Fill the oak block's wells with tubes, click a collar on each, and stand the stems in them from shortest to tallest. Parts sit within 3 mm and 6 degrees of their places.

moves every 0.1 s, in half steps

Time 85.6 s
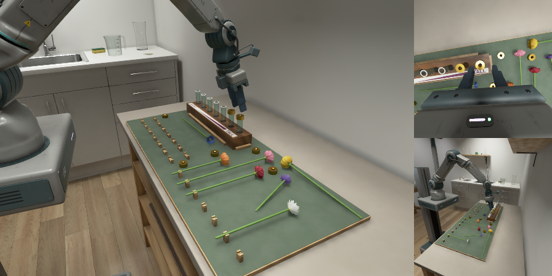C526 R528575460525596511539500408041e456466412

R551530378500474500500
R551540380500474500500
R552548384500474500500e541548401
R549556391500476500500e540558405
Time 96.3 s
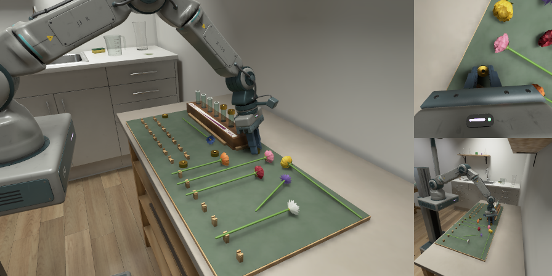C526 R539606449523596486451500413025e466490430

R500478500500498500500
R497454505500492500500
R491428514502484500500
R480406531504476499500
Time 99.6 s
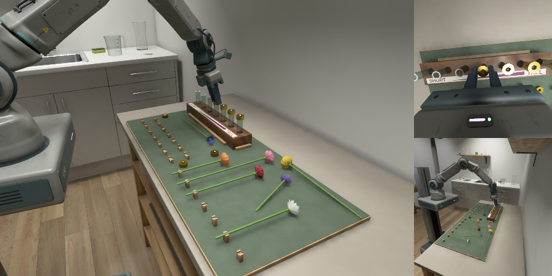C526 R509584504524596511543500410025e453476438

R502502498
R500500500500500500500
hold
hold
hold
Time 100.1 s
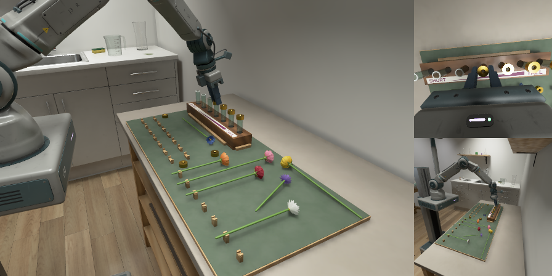C526 R510584504524596511543500410025e453476438

R500502498500500500516
hold
R500500500
hold
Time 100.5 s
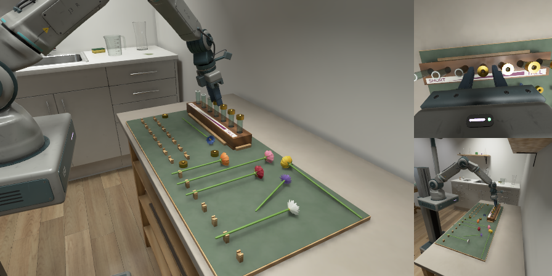C526 R509584503524596511543500410041e453476438

R500492500
R498480498
R491464486
R482450467
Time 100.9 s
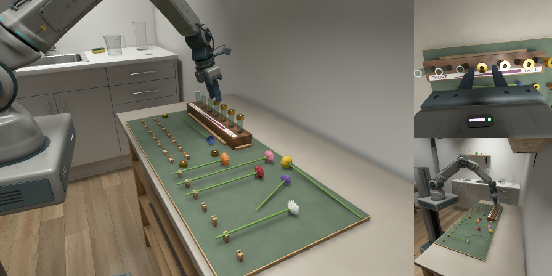C526 R509580502524596511544500410041e451473437

R472452441500498500500
R464470414500496500500
R459492399500496500500
R458506393500494500500
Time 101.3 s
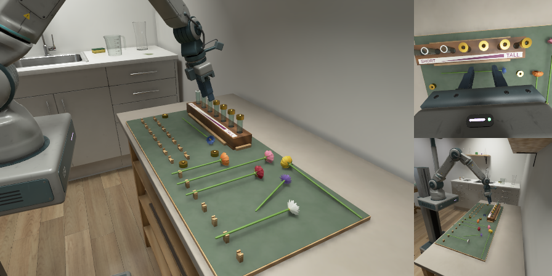C526 R500573483525596513546500411041e445460425

R460516392500494502500
R460522392498494502500
R462530392498494500500
R462536392500494500500
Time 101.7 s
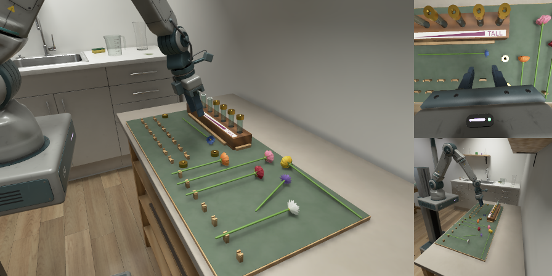C526 R492579459524596514550500414041e440452414

R462542394500494500500
R462546396498494500500
R464552403498496500500
R470558412500496500500
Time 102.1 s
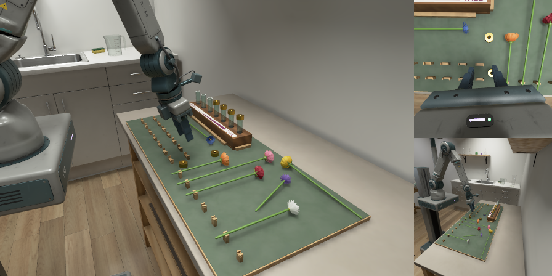C526 R484589438523596515553500415041e439451410

R479554435
R490542463
R497526484
R499512494
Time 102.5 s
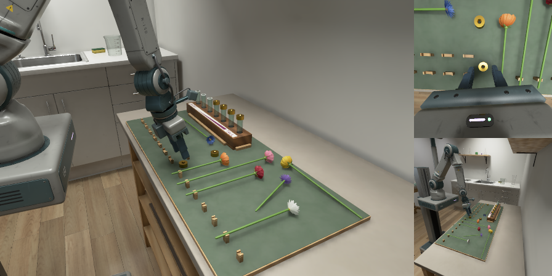C526 R481597430523596515554500416041e444455414

hold
hold
hold
R502514502
R505530503
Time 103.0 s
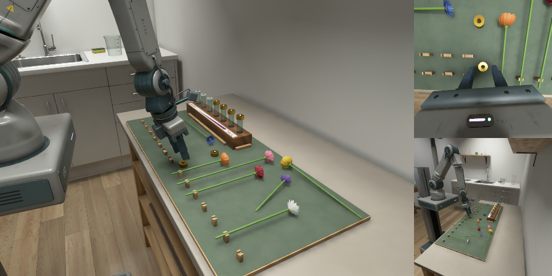C526 R481597430523596515554500416041e445456416

R505536505
R505532503
R500524502
R502516500
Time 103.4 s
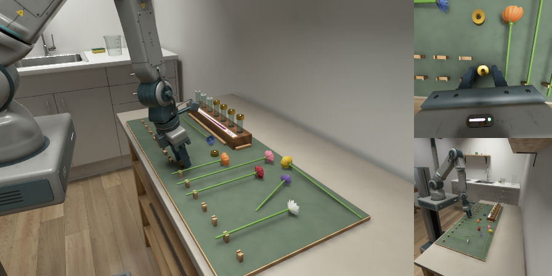C526 R482605431523596515554500416041e449462421

R500508500500498500500
R500500500
hold
hold
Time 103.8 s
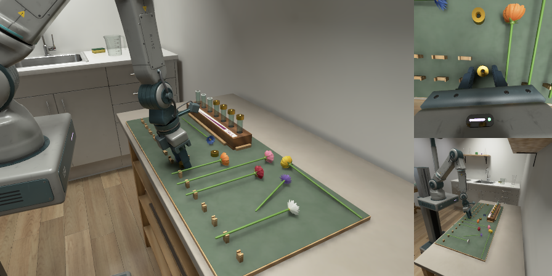C526 R482606431523596515555500416041e450463422

R500500500500500500460
hold
hold
hold
R500498500
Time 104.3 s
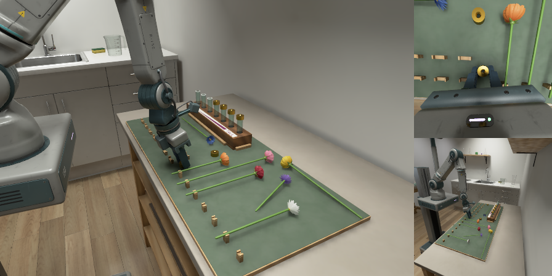C526 R482606431523596515555500416025e450463422

R500488502
R501474506
R505452521500502502500
R511436541502502502500
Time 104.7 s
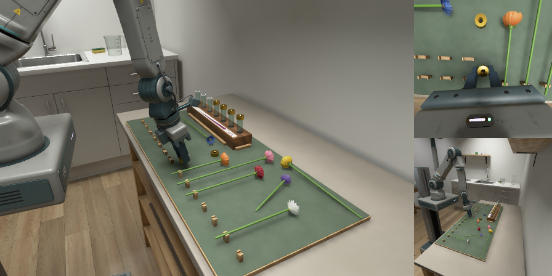C526 R483600433522596515554500416025e446458418

R517430568502502502500
R522432591505502503500
R528438608505502503500
R530446614505502503500
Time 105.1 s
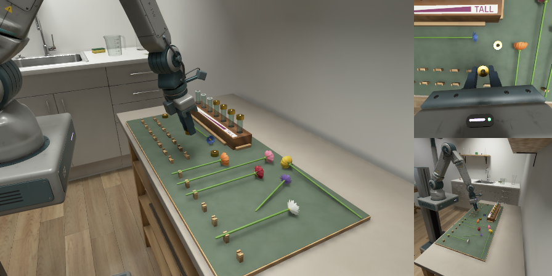C526 R488585451521596517553503415025e442453410

R529454621505502503500e515516513
R528460625507502503500
R532466624507502503500
R530472625507502503500
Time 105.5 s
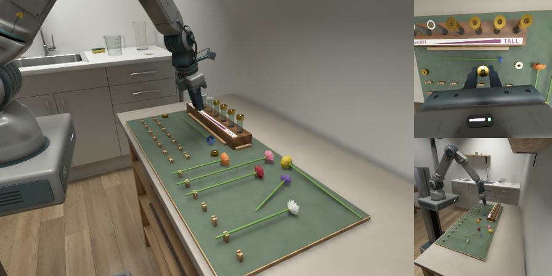C526 R494577478519596520551508415025e446457416

R530478625507502503500
R529484623
R530494618504502501500
R528506608504502501500
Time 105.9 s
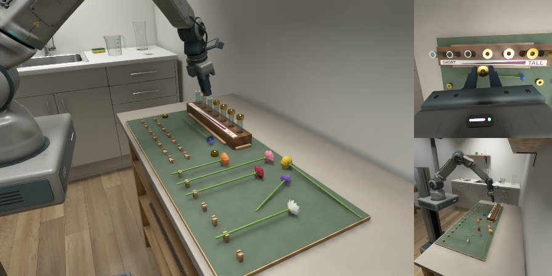C526 R500573501518596522550511414025e451468428

R521518575
R511524541502500500500
R505516515
R501506504502500500500
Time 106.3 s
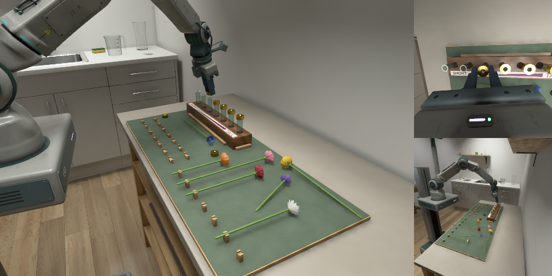C526 R504578516517596524550512414025e454476436

hold
hold
R502512498
R502526498
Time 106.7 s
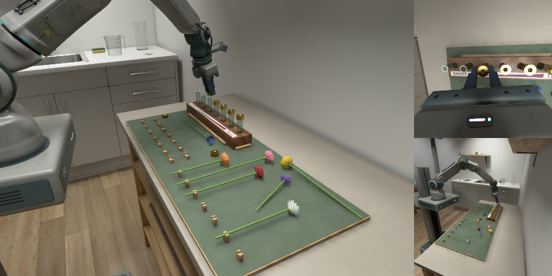C526 R504578515517595524549513414025e454477436

R498524502
R495512507
R497504505498500498500
R500504500495500497500
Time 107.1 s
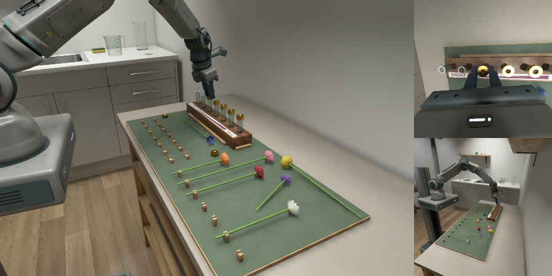C526 R503582516517595524549513414025e455478438

R500504500488500492500
R500504500481500488500
R500510500484500491500
R500516498
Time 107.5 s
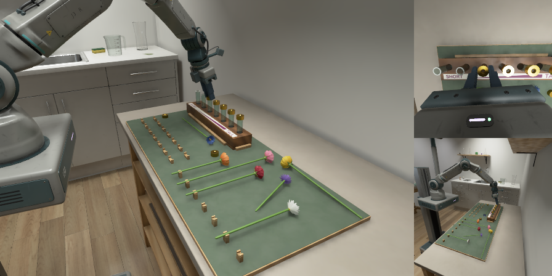C526 R503583517524596514550500413025e451479444

R501508496
R500502498
hold
hold
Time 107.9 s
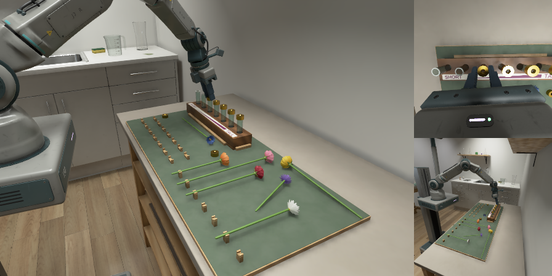C526 R503583516524596513550500413025e451479444

R500500498500500500516
hold
hold
hold
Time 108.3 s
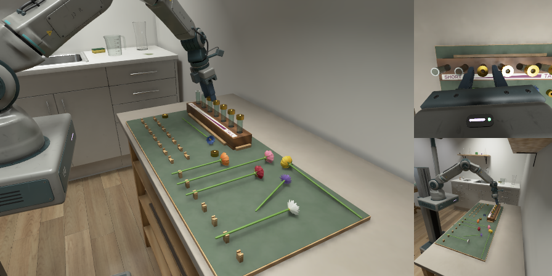C526 R503584516524596513550500413041e451479444

R498492500
R498480498
R495464485
R495450460e493456459
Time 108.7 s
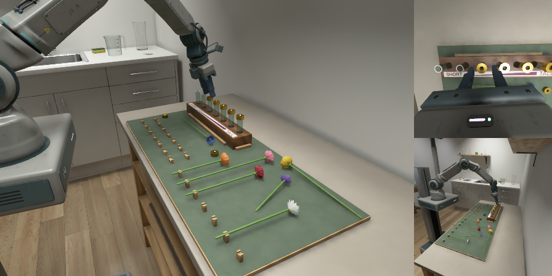C526 R503578514524596513550500413041e450476443

R496456429e495444440
R500476398500498500500
R503500383
R504516378500498502500
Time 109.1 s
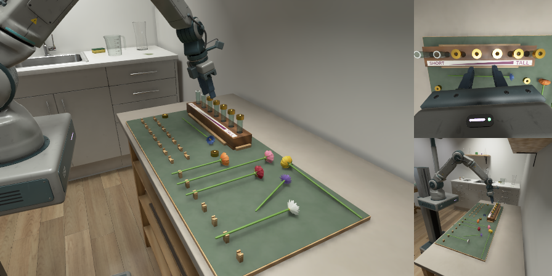C526 R503574492524596514551500414041e448464429

R504526378500496502500
R504534380498496500500
R506540382
R507548384500498500500
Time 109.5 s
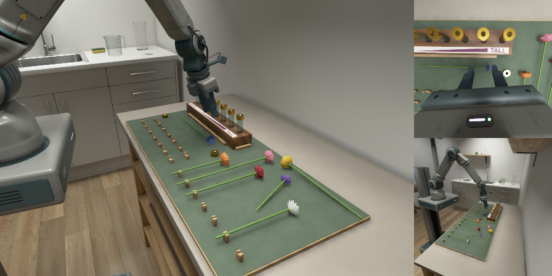C526 R504582466523596514553500415041e449460416

R506554390500498500500
R506562398498498500500
R507558423498498500500
R506548454
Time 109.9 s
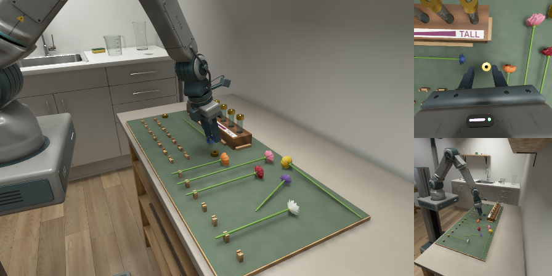C526 R505594447523596515554500416041e454462409

R504530481
R501514494
R500502500500500500500
R500498500
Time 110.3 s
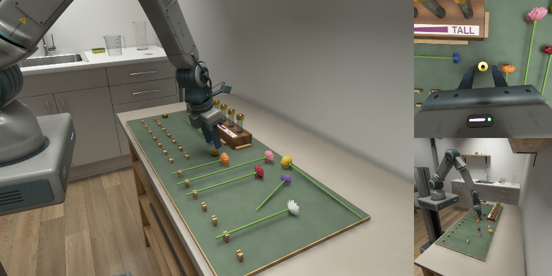C526 R505597446523596515554500416041e456464409

hold
R502508502
R502524502
R503534503
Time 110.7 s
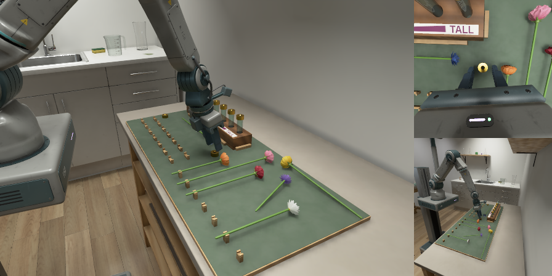C526 R505600446523596515554500416041e457466410

R503534503
R504526501
R502520502
R502512500
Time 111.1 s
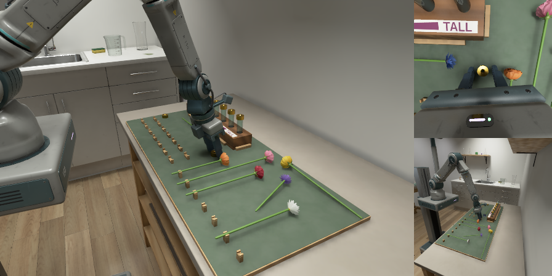C526 R506606446523596515554500416041e460470414

hold
hold
hold
R500500502500500500460
hold
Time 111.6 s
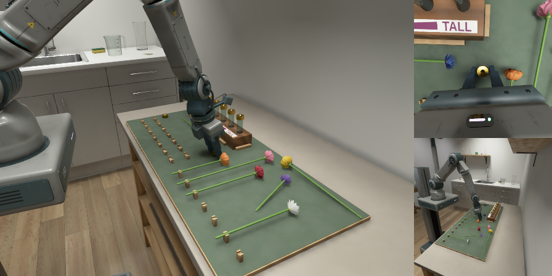C526 R506606446523596515554500416025e460471414

hold
hold
R498492500
R498480500
R498462511500498502500
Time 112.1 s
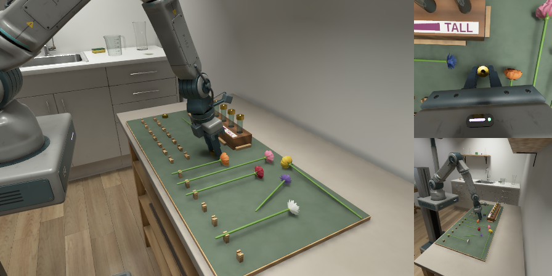C526 R506605447523596515554500416025e459469413

R496442530502496502500
R496430556502494502500
R492430582503492503500e483480487
R488436601503488503500e490492500
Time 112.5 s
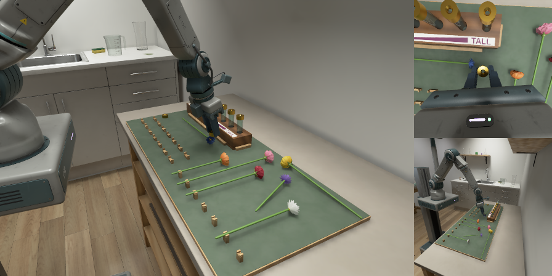C526 R505591458520596517558502418025e455464409

R487444609505488503500
R486452614505488503500
R487458618505488505500
R487464618505488505500
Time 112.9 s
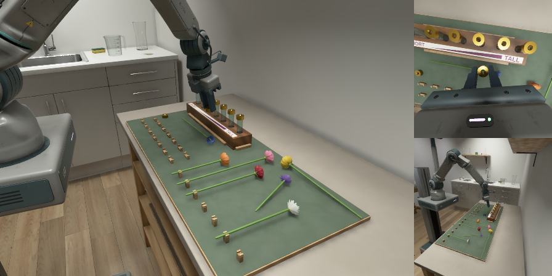C526 R503581479517596521564505423025e455465415

R488470620505486503500
R486474620505488503500
R486480620505490503500
R487490618505490503500e513550559
